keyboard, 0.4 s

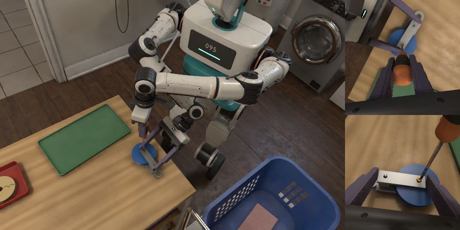R -2 955 514, -64 62 -46, -59 0 81, 99. L -30 810 540, -2 100 0, -23 0 -97, 29. Base. Camera 999, 7 79 60, 100 -9 0

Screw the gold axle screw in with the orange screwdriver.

R> x10 L> q52 x29
